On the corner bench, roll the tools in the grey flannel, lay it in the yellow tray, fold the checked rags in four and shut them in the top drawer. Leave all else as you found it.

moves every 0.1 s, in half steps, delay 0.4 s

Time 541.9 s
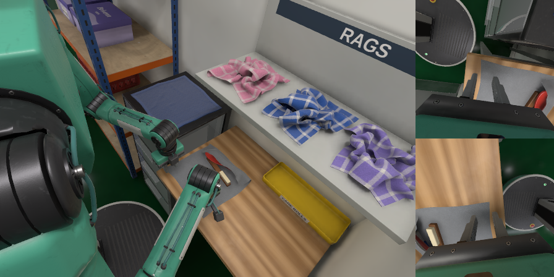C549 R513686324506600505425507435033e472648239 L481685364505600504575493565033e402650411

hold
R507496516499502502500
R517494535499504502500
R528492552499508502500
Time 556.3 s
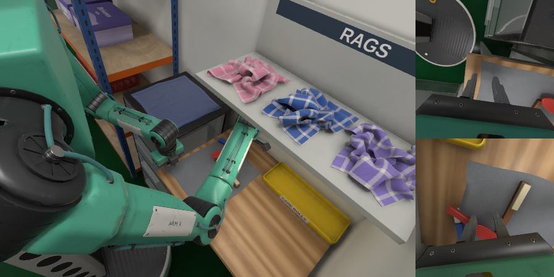C549 R548683379500600500457500410035e508636295 L481685364505600504575493565033e402650411

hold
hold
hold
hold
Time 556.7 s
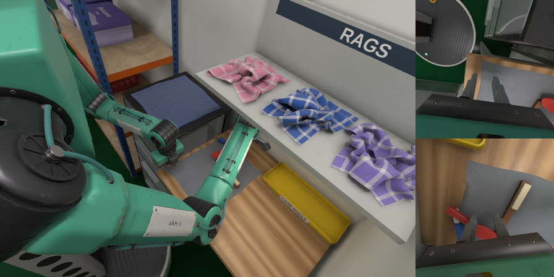C549 R548683379500600500457500410035e508636295 L481685364505600504575493565033e402650411

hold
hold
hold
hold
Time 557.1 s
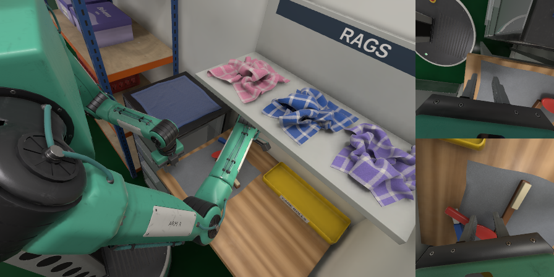C549 R548683379500600500457500410035e508636295 L481685364505600504575493565033e402650411

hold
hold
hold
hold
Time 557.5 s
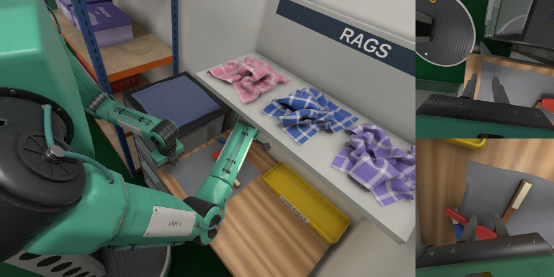C549 R548683379500600500457500410035e508636295 L481685364505600504575493565033e402650411

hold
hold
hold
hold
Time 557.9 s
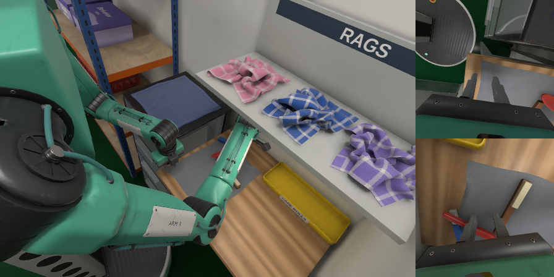C549 R548683379500600500457500410035e508636295 L481685364505600504575493565033e402650411

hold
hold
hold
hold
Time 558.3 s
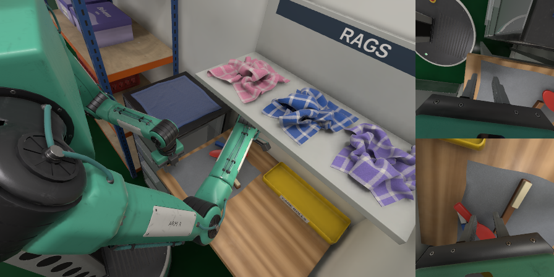C549 R548683379500600500457500410035e508636295 L481685364505600504575493565033e402650411

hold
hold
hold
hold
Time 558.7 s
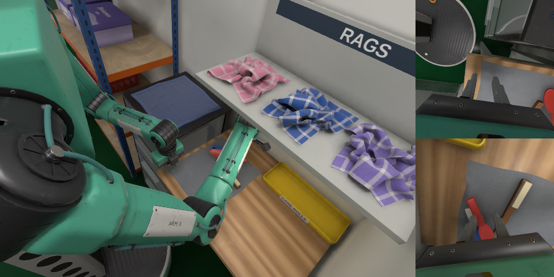C549 R548683379500600500457500410035e508636295 L481685364505600504575493565033e402650411

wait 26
R507504499502496501500
R514510499502492501500
R522516498500490500500
R523520499501490498500
R520526502501492498500
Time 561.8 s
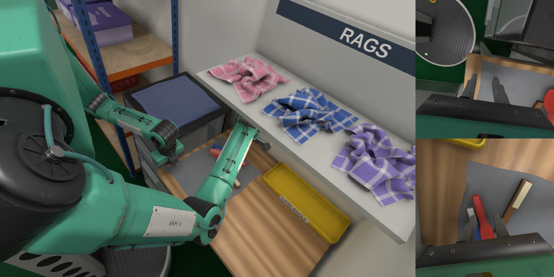C549 R548683379500600500457500410035e508636295 L481685364505600504575493565033e402650411

R513528501500494500500
R504524500
R501516498
R498518496500500500465
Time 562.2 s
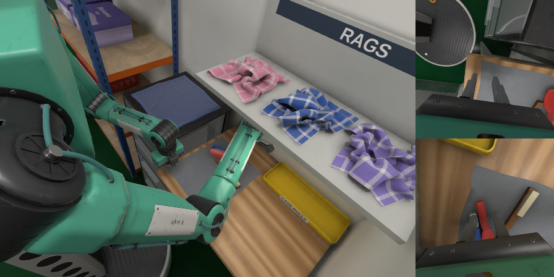C549 R552686379500600500463500407035e510635296 L481685364505600504575493565033e402650411

hold
hold
hold
hold
